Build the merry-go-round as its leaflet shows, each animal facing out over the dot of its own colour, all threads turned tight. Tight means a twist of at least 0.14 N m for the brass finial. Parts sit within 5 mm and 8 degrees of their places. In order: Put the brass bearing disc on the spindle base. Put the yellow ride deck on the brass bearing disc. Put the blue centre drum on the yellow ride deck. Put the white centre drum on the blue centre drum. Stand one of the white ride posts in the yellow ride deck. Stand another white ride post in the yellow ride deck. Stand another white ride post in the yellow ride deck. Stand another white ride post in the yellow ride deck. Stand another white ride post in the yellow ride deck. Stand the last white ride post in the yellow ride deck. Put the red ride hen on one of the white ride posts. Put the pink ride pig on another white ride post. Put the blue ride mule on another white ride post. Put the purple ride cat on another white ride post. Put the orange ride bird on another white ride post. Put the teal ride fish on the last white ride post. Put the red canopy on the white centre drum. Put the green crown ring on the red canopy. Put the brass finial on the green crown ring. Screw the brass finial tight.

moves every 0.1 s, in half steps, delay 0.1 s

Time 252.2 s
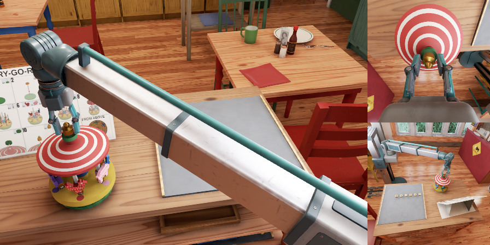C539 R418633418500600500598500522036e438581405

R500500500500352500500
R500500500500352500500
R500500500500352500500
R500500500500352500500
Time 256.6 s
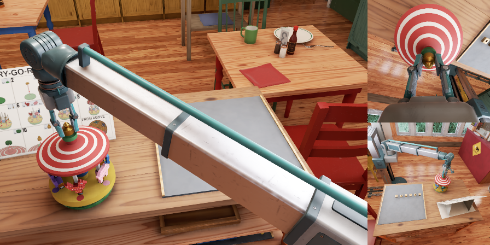C539 R418633418500600500587500549027e438581405

R500500500500648500500
R500500500500648500500
R500500500500648500500
R500500500500648500500
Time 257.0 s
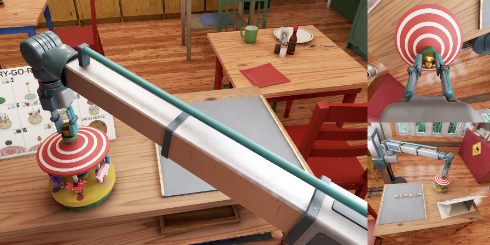C539 R418633418500600500595500468027e438581405

R500500500500648500500
R500500500500648500500
R500500500500648500500
R500500500500648500500
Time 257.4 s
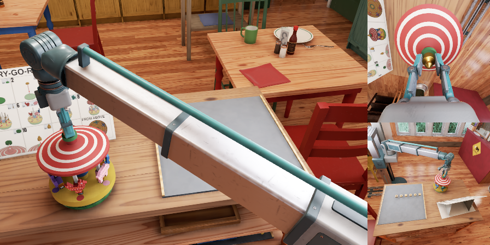C539 R418633418500600500540500408027e438581405

R500500500500642500500
R500500500500602500500
R500500500500558500500
hold
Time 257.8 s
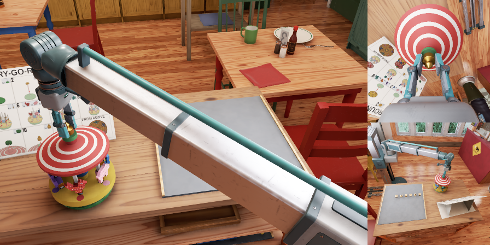C539 R418633418500600500470500405027e438581405

hold
hold
hold
R500500500500500500510
R500500500500500500509
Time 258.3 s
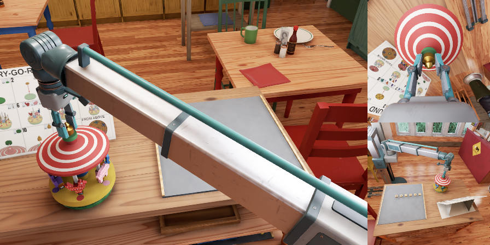C539 R418633418500600500465500406027e438581405

hold
hold
R500500500500474500500
R500500500500430500500
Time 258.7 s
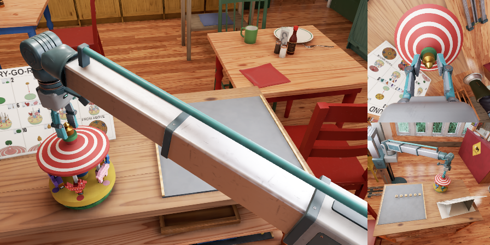C539 R418633418500600500465500406036e438581405

R500500500500388500500
R500500500500364500500
R500500500500356500500
R500500500500352500500
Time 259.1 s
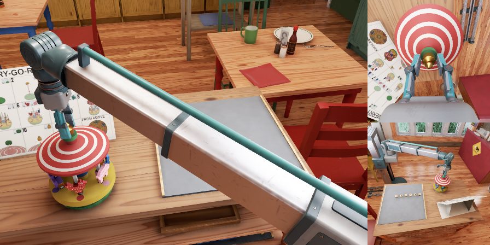C539 R418633418500600500514500401036e438581405

R500500500500352500500
R500500500500352500500
R500500500500352500500
R500500500500352500500
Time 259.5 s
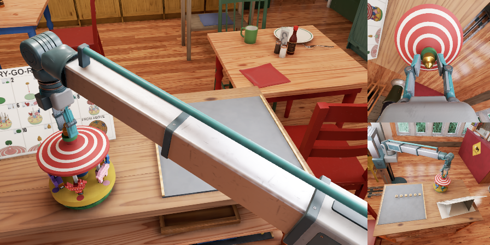C539 R418633418500600500582500443036e438581405

R500500500500352500500
R500500500500352500500
R498500500500352500500
R498500500500352500500
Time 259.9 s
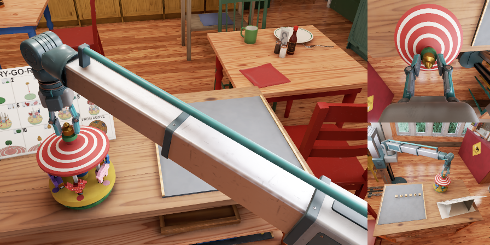C539 R418633418500600500597500523036e438581405

R500500500500352500500
R500500500500352498500
R500500500500352498500
R500500500500352500500
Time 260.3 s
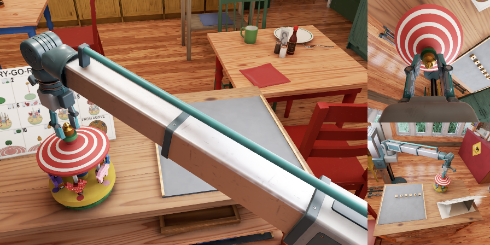C539 R418633418500600500549500587036e438581405

R500500500500352500500
R500500500500352500500
R500500500500352500500
R500500500500352500500
